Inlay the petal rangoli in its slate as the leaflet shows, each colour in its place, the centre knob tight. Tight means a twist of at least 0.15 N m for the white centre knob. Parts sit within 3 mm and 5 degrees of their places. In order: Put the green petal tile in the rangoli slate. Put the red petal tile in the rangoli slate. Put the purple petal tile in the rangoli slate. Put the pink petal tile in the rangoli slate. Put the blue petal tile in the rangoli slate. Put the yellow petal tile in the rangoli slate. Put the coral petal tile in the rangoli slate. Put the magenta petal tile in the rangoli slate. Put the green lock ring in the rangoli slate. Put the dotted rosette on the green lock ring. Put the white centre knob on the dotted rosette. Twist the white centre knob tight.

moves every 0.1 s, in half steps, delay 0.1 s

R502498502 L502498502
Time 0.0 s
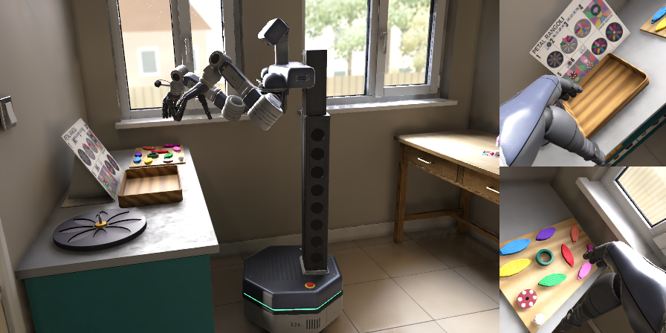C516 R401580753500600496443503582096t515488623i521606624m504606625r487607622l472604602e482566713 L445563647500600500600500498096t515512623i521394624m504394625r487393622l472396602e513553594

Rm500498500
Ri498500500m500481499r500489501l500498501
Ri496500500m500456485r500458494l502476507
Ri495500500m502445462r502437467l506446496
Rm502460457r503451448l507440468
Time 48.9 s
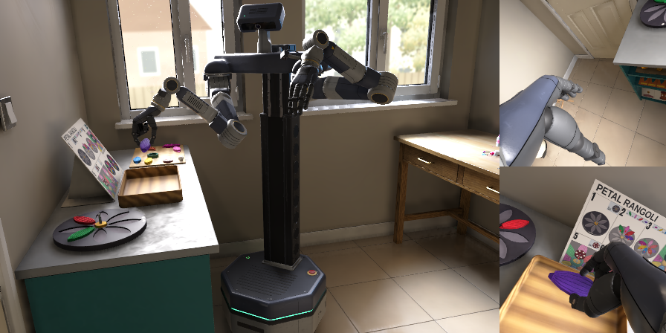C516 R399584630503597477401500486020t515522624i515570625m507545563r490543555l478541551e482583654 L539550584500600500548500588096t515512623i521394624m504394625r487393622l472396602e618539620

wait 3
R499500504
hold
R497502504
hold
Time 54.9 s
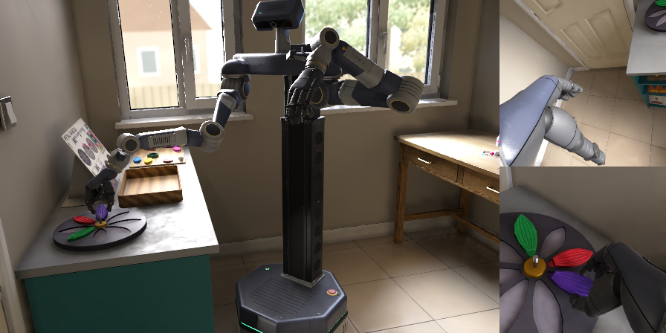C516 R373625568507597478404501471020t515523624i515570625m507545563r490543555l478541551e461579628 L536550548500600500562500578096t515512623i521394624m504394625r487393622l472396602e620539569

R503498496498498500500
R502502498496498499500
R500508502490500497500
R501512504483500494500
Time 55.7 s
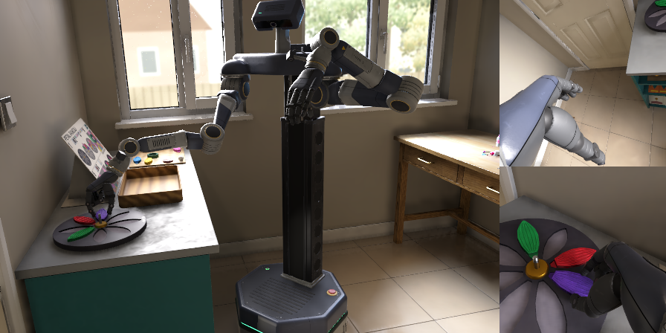C516 R372627568511593464404500471020t514523624i514571625m507545563r490543555l478541551e462581629 L536550548500600500562500578096t515512623i521394624m504394625r487393622l472396602e620539569

Rt500498500i500502500
Rt500496500i500503500
Rt500495500i500504500
Rt500493500i500506500m500499505r500498504l500499504
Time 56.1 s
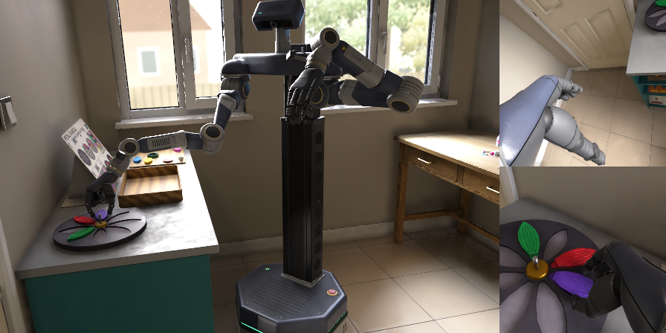C516 R372627568511592463404500471024t514520624i514574625m507545563r490543555l478541551e462581629 L536550548500600500562500578096t515512623i521394624m504394625r487393622l472396602e620539569

Rt501493501i501506500m500498507l500499503
R501500504t501494501i501505500m500498507r500498507l501498505
Rt501495501m500500506r500500504l500499503
Ri500499500r500500502l500500503
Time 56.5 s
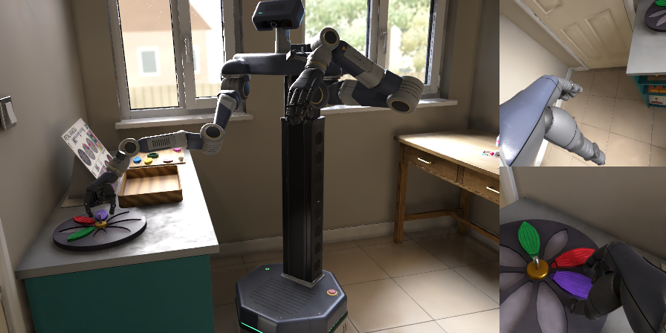C516 R373627568512592463404500471032t515514624i515580625m507542571r490541562l478539556e462581629 L536550548500600500562500578096t515512623i521394624m504394625r487393622l472396602e620539569

Rm500501503r500500502l500500503
Ri500498500l501500502
Rt500499500r500500502
Rt499500500r500500502l501500501
R500498502
R500486502t499501500r500499501
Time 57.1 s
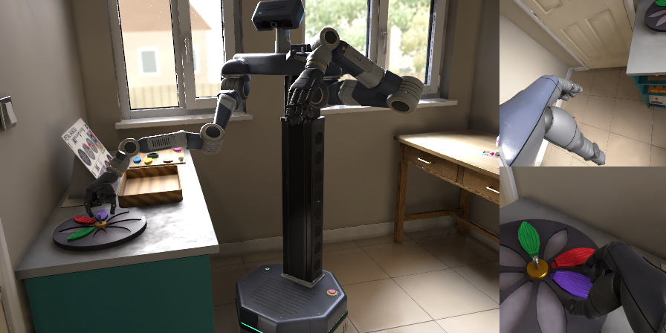C516 R373627568512592463404500471033t516513625i515578625m507543574r490541565l479539559e462581629 L536550548500600500562500578096t515512623i521394624m504394625r487393622l472396602e620539569

R501468504t499497499i500503500e505486489
R502438512500504500500t500499500
R506414528500510500500
R513404555498518500500
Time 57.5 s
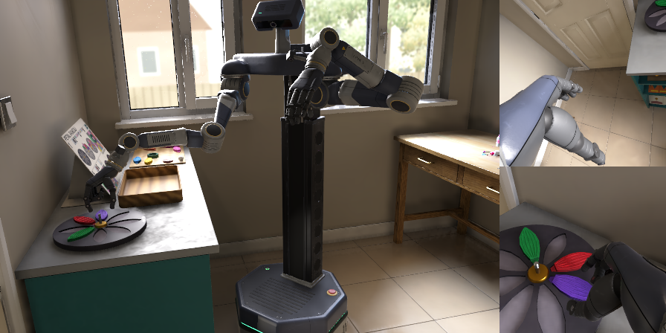C516 R373618570511592463404500473035t515512624i515581625m507543574r490540566l479539559e465579626 L536550548500600500562500578096t515512623i521394624m504394625r487393622l472396602e620539569

R520410580498528498500
R523424600498536498500e549502492
R524438610496540499500e550504494
R525450618496542499500e544510498
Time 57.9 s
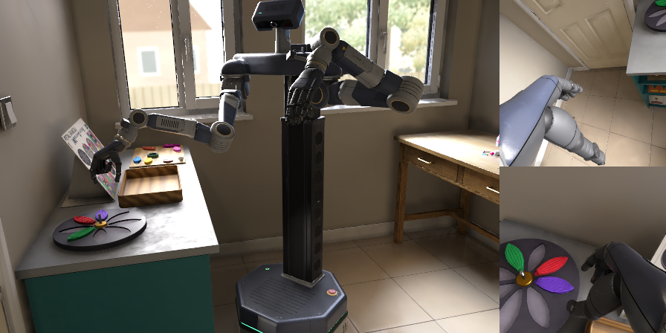C516 R377599587502591459400500495035t515512625i515581625m507543574r490540566l479539559e476579624 L536550548500600500562500578096t515512623i521394624m504394625r487393622l472396602e620539569

R526460622498544498500e537512503
R526466624498546500500e531512506
R526470626498546500500e527510505
R524476628498548500500e521508503
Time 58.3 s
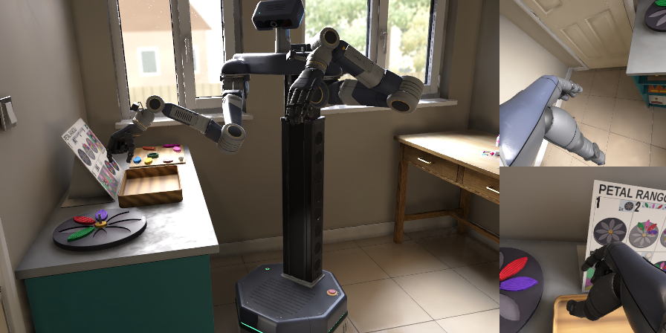C516 R382590613487590458404500529035t515512625i515581625m507543574r490540566l479539559e483582625 L536550548500600500562500578096t515512623i521394624m504394625r487393622l472396602e620539569

R523480628496548501500
R523484628496548501500
R523488628498548500500
R521490628498548502500
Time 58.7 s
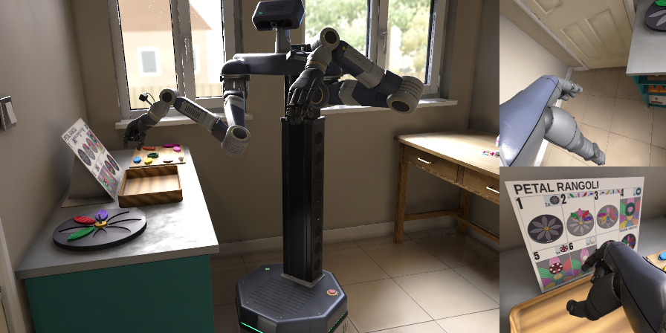C516 R387586640472588463420501560035t515512625i515581625m507543574r490540566l479539559e485584626 L536550548500600500562500578096t515512623i521394624m504394625r487393622l472396602e620539569

R519492629498548502500e488500502
R519494629498548502500e480498499
R517498629498550502500e470500502
R516500627498550502500e462502503
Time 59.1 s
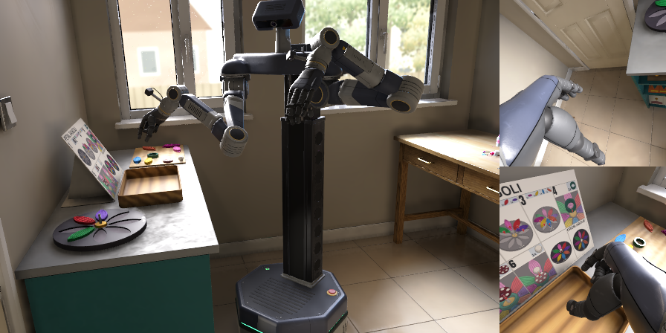C516 R391584668459587474447501585035t515512625i515581625m507543574r490540566l479539559e481584627 L536550548500600500562500578096t515512623i521394624m504394625r487393622l472396602e620539569

R514500625499548504500e454500506
R514504625501548504500e447500509
R512506627501548504500
R512508625501548504500
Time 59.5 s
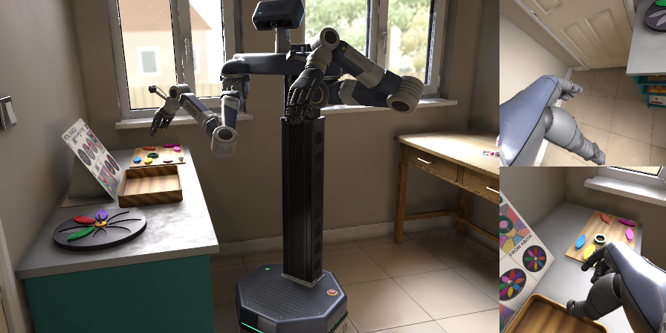C516 R394585696450586490481501598035t515512625i515581625m507543574r490540566l479539559e469584629 L536550548500600500562500578096t515512623i521394624m504394625r487393622l472396602e620539569

R510510624501548504500
R510514624501550504500
R508514624501550504500
R506516624502548504500
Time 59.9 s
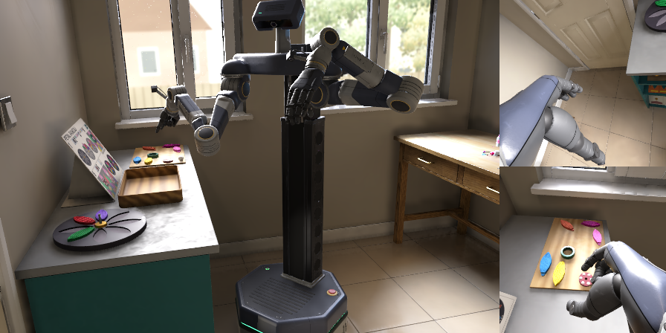C516 R396587724447584509518501598035t515512625i515581625m507543574r490540566l479539559e452583636 L536550548500600500562500578096t515512623i521394624m504394625r487393622l472396602e620539569

R506520624502548504500e424492552
R506524622502548504500e429492560
R503528621502546504500e432494569
R501532621504546503500e438496579
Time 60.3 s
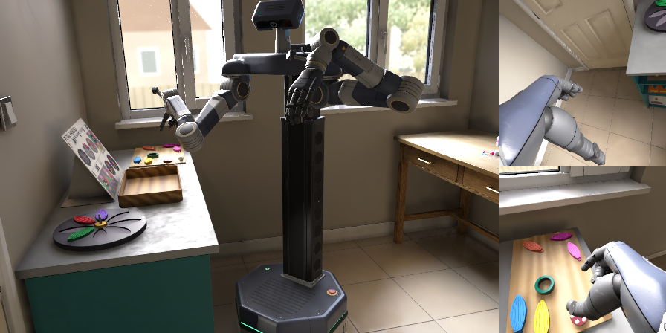C516 R398592751452583529552501586035t515512625i515581625m507543574r490540566l479539559e435581649 L536550548500600500562500578096t515512623i521394624m504394625r487393622l472396602e620539569

R499536619504548503500
R497542617504546503500
R497548615504544503500
R496558609504542503500
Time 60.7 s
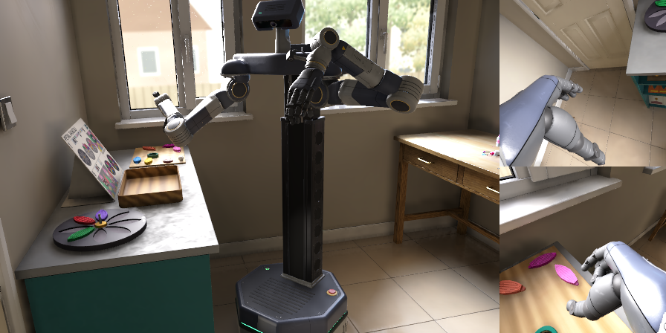C516 R398600778463581546578500563035t515512625i515581625m507543574r490540566l479539559e424581670 L536550548500600500562500578096t515512623i521394624m504394625r487393622l472396602e620539569

R497568601504540501500
R496576581502532502500
R497576557502522502500
R498562531502512502500e505506542
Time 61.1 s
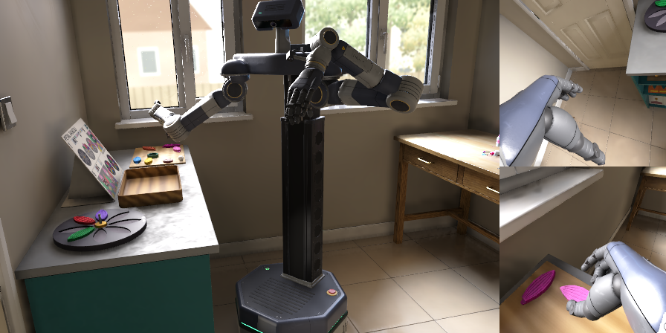C516 R398616798476579556592500539035t515512625i515581625m507543574r490540566l479539559e422581692 L536549548500600500562500578096t515512623i521394624m504394625r487393622l472396602e620539569

R499542510
R500518500
R502504500
hold
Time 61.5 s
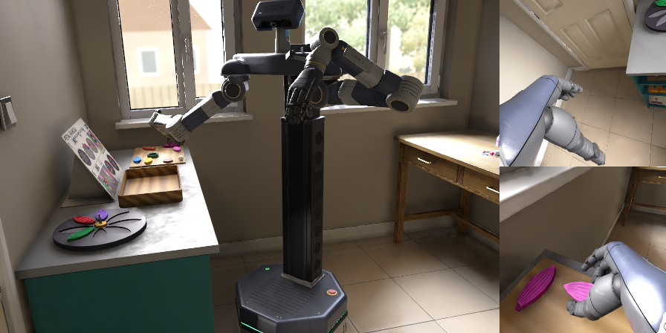C516 R398623801478579558593500536035t515512625i515581625m507543574r490540566l479539559e422582694 L536550548500600500562500578096t515512623i521394624m504394625r487393622l472396602e619539569

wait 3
R502498500
hold
hold
R502500500
hold
R502502500
R500512500500502500500
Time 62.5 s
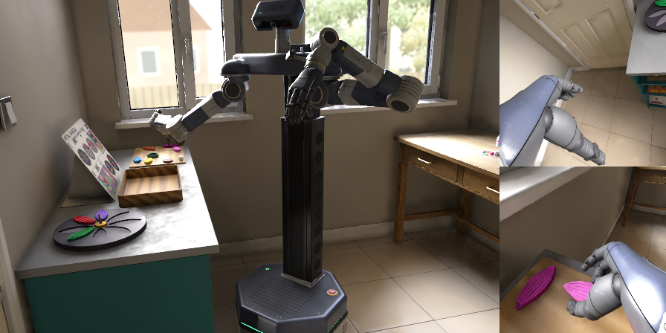C516 R398623801478579557593500536035t515512625i515581625m507543574r490540566l479539559e423583694 L536550548500600500562500578096t515512623i521394624m504394625r487393622l472396602e619539569

R500522500
R502522500
R502518500t500504500i500496500
R500514500t500512500i500488500
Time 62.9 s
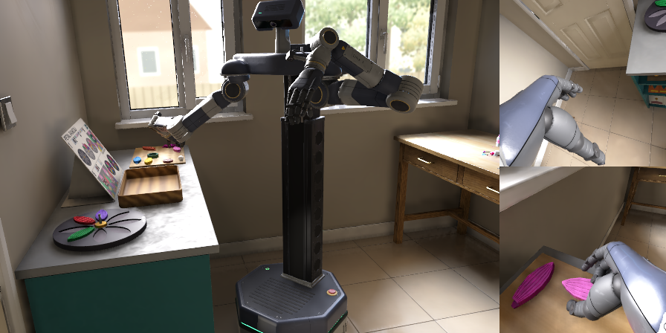C516 R398628800478579558594500535035t515512625i515581625m507543574r490540566l479539559e424584695 L536550548500600500562500578096t515512623i521394624m504394625r487393622l472396602e619539569

Rt500512500i500488500
R502502502t500511500i500490500
Rt500504499i500496499
Rt500508498i501491498m500500497r500501498l500500498
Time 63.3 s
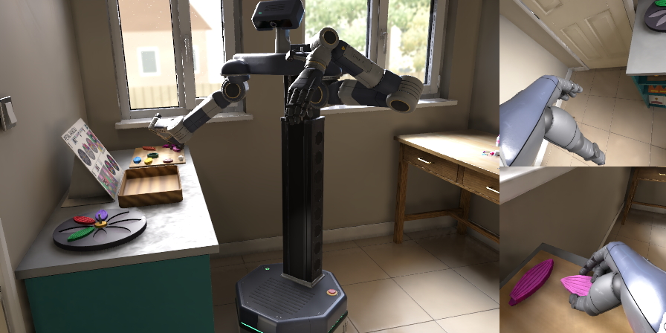C516 R397629800478579558594500535019t515523625i515570626m507543574r490540566l479539559e424584695 L536550548500600500562500578096t515512623i521394624m504394625r487393622l472396602e619539569

R502500500t501514496i502486496r500500497
R502498500m500500497r500500497l500500497
R502486498t501516496i502484496m500500497r500500497
R501472492500498500500m500500497r500500497l501501498
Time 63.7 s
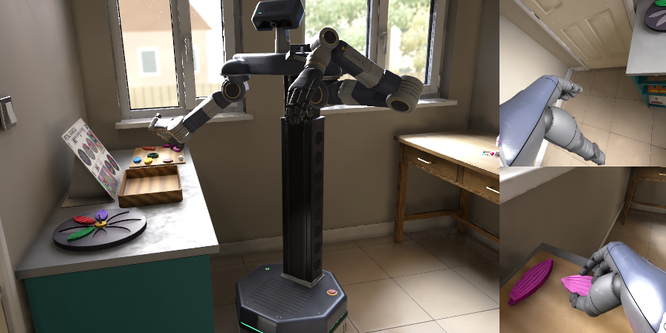C516 R398628800478579558594500535017t515524624i515569625m507543570r490540562l479539556e424584695 L536550548500600500562500578096t515512623i521394624m504394625r487393622l472396602e619539569

R497460464498490500500m500500497r500500497l501501498
R495454432496482499500m500500497r500500497l500501498e502500419
R494452406496476497500e511504398
R494454392496474497500i502485496m500500497r500501497l500500498e525510394
